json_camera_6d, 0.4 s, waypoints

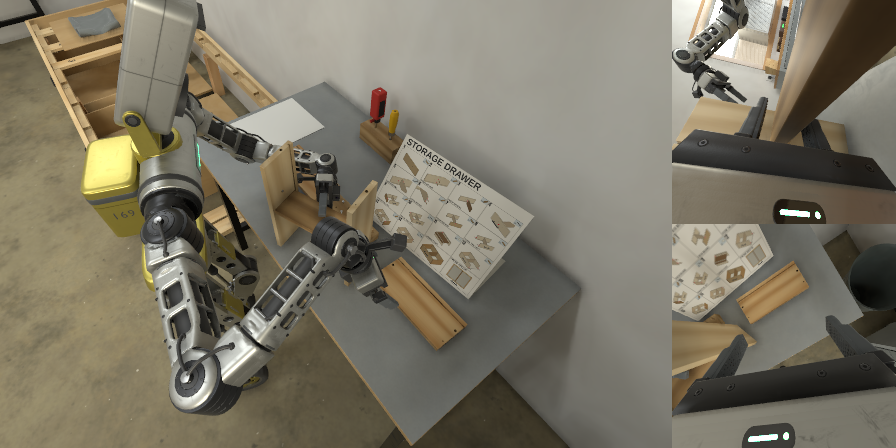R 93 112 773, 46 42 79, 29 77 -58, 110. L -37 -15 1040, -4 80 -60, 0 60 80, 45. Base. Camera 1001, 0 -60 -80
{"right": {"position": [0.093, 0.112, 0.773], "rotation": [0.842, -0.488, -0.229, 0.287, 0.766, -0.575], "gripper": 0.110}, "left": {"position": [-0.037, -0.015, 1.040], "rotation": [-0.999, -0.034, 0.030, 0.004, 0.597, 0.802], "gripper": 0.045}, "base": [0.000, 0.000, 0.000]}

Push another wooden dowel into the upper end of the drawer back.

{"right": {"position": [0.093, 0.112, 0.773], "rotation": [0.842, -0.488, -0.229, 0.287, 0.766, -0.575], "gripper": 0.110}, "left": {"position": [-0.034, -0.075, 1.085], "rotation": [-0.999, -0.035, 0.027, 0.001, 0.595, 0.804], "gripper": 0.045}, "base": [0.000, 0.000, 0.000]}
